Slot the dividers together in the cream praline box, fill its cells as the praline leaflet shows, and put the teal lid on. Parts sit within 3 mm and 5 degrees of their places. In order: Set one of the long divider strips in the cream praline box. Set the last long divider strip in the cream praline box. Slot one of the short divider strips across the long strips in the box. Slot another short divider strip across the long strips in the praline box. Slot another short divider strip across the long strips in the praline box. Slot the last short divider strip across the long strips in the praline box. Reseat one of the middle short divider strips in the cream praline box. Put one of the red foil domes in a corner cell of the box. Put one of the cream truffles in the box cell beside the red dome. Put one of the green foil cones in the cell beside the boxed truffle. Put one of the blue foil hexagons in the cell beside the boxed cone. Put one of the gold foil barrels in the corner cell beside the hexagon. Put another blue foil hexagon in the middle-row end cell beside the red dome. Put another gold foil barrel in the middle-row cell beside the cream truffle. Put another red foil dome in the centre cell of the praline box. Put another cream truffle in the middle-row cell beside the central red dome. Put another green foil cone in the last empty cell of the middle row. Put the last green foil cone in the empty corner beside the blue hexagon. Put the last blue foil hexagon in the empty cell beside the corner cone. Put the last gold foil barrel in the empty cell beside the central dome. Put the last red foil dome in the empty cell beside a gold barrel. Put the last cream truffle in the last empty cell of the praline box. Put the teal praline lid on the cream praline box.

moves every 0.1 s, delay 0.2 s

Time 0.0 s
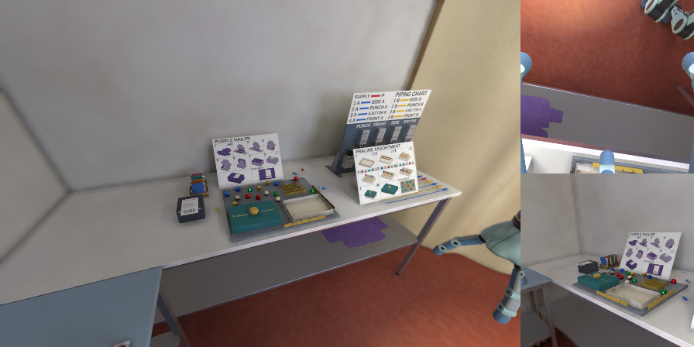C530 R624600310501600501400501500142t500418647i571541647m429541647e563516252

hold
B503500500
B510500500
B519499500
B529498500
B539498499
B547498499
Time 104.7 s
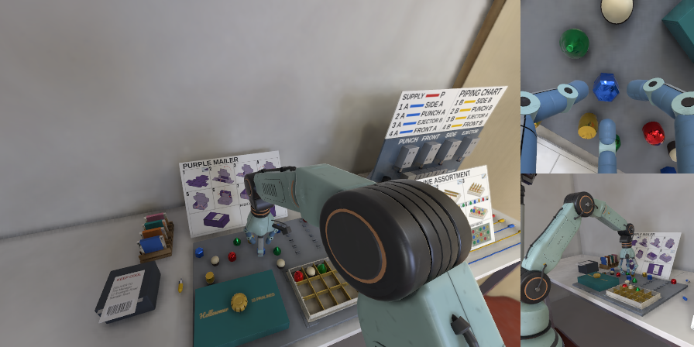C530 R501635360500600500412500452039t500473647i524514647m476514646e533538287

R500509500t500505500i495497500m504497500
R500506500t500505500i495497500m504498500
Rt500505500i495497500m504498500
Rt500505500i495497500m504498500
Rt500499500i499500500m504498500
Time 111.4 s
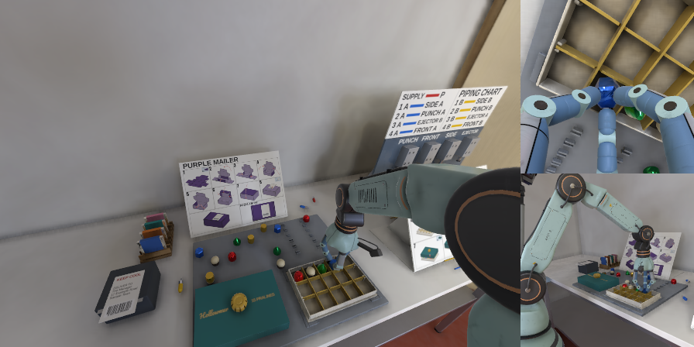C530 R561635346500600500404500471015t500484647i514508647m487507646e555525273

R500498500t500494500i505503500m494504500
R500497500i506504500
R500497500
R500498500i503502500
Rt500499500
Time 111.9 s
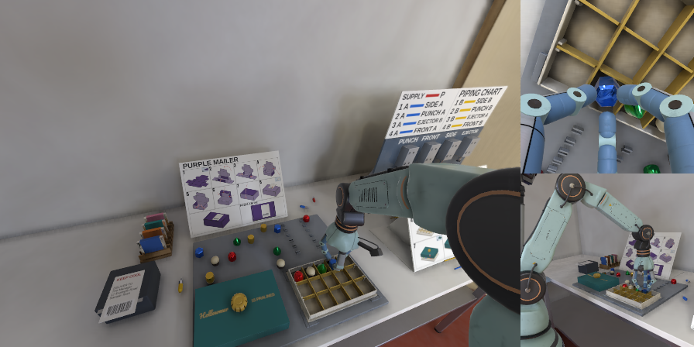C530 R561634346500600500404500471026t500479647i518511647m482511646e555525273

hold
hold
R494494502t500492500i507504500m493504500
R487488505
R474487510
R462490514
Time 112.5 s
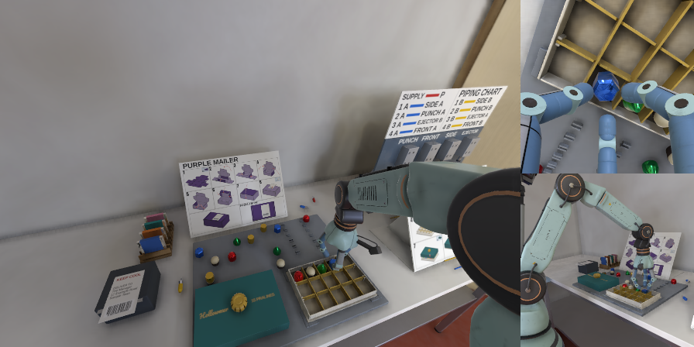C530 R559632347500600500404500471039t500472647i524514647m477514646e554525272

R455494517
R453497518
R452499518
R453500518
R453501518
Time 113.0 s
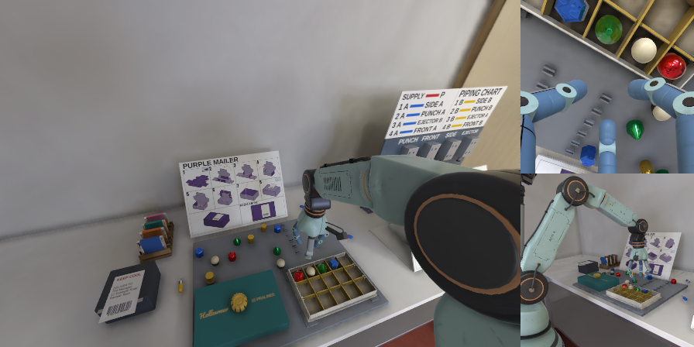C530 R535628356501600500404501471044t500470647i526515647m474515646e547529278

R453501518
R452500518
R453500518
R454502518
R458504516
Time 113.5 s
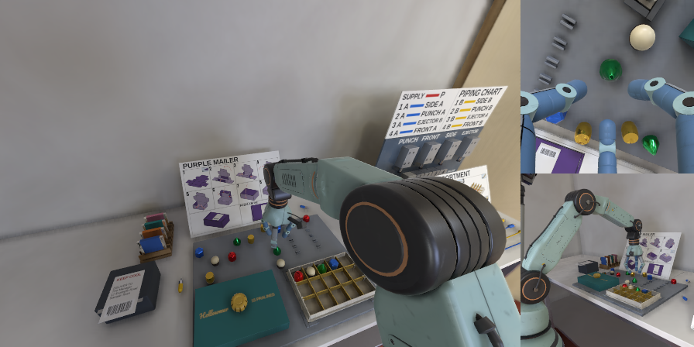C530 R509628366501600500404500471044t500470647i526515647m474515646e536538288

R466506513
R475508509
R484509506
R491508504
R496504502
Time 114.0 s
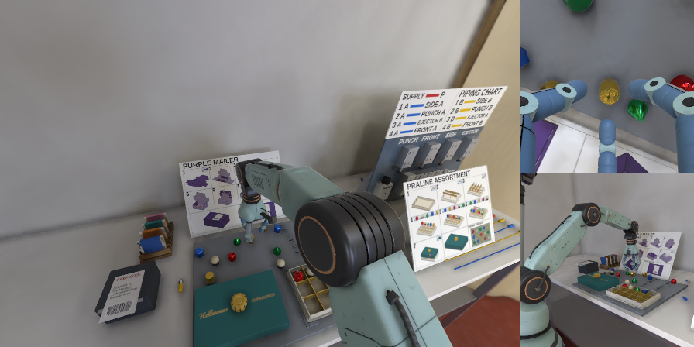C530 R493632372500600500404500471044t500470647i526515647m474515646e527549295

R499502500
hold
hold
R501504500t500505500i496497500m504498500
R502508500
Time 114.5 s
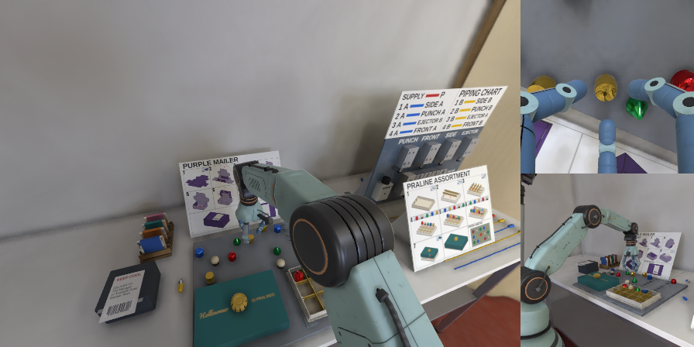C530 R492633373500600500404500471044t500470647i526515647m474515646e526550296

R501509500t500505500i496497500m504498500
R500509500t500505500i495498500m504498500
R500507500t500505500i495498500m504498500
R500504500t500505500i495498500m504498500
R500502500t500505500i496497500m504497500
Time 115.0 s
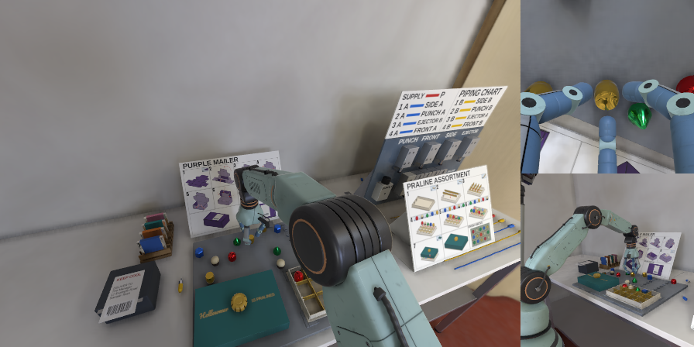C530 R492638373500600500404500471031t500478647i520512647m479512646e526551296

Rt500505500i496497500m504497500
Rt500505500i496497500m504497500
Rt500505500i495497500m504498500
R501498500t500502499i497498498m503498499
R502491500t500505497i493496496m507496496
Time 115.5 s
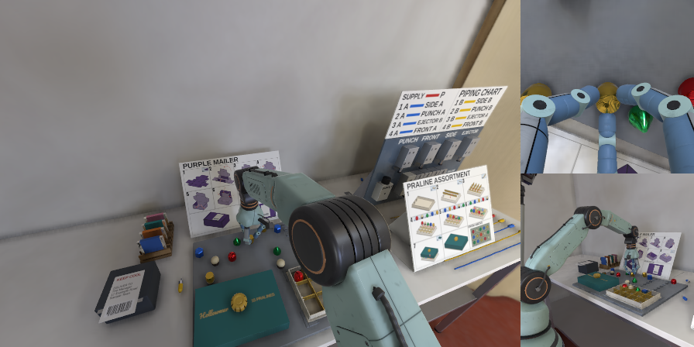C530 R492638373500600500404500471020t500483647i516509647m483510647e526551297

R505483499
R517477495
R531478491
R543484488
R549492486
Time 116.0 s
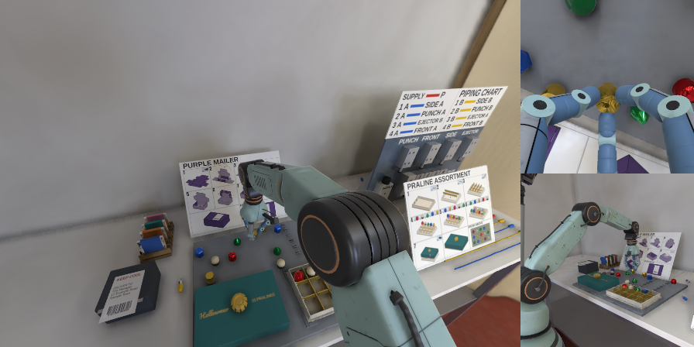C530 R499629370500600500404500471019t500484646i515509647m484509646e531544292

R552497485
R553499485
R552499485
R552499485
R552500485
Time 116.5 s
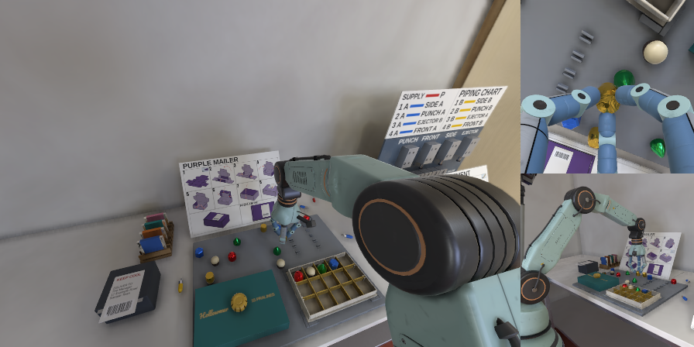C530 R527627363500600500404500471019t500484646i515509647m484509646e544533283

R552500485
R552500485
R552500485
R551501485
R547504487
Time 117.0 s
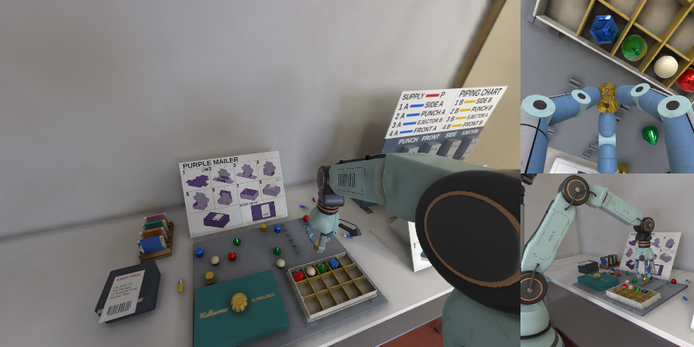C530 R556627354500600500404500471019t500484646i515509647m484509646e553527276

R535510490
R521515494
R509516498
R503514499
R500508500
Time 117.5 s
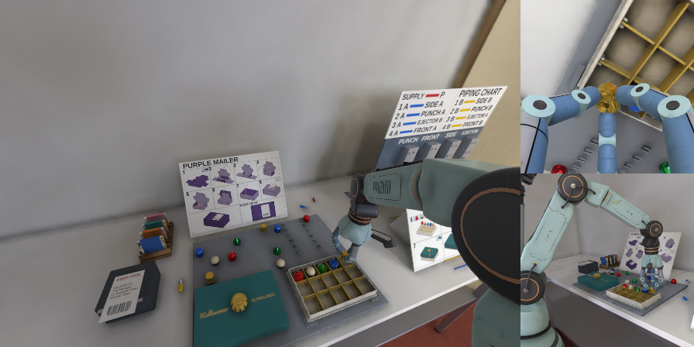C530 R572633350500600500404500471019t500484646i515509647m484509646e558527275

hold
hold
hold
Rt500502499i497498498m503498499
Rt500501500i499500500m501500500
Rt500498500i502501500m498501500
